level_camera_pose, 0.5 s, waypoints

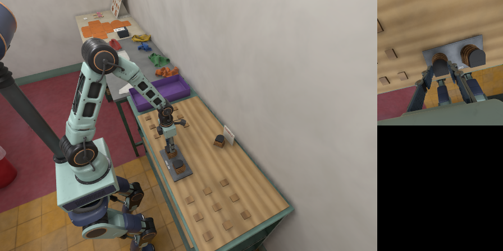R -130 892 684, 0 100 0, 44 0 -90, 44. Base. Camera 995, -2 73 68, 100 3 0
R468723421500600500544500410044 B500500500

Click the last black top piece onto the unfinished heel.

R468727421500600500544500410035
